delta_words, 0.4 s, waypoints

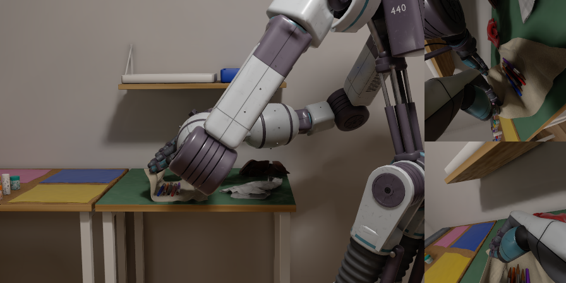R -175 340 2045, -83 55 3, -2 -9 100, 0, tips 21 46 154, 30 61 154, 6 60 155. L -177 345 1861, -83 55 4, -4 1 -100, 0, tips 21 -49 154, 30 -66 156, 6 -58 153. Base. Camera 1202, 0 14 99, 100 1 0

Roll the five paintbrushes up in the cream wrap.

R right 2 down 1 tipleft 1t502522493i499488496m500495497 L right 2 down 1 tipaway 0t502480492i499515494m500503498 B500500500
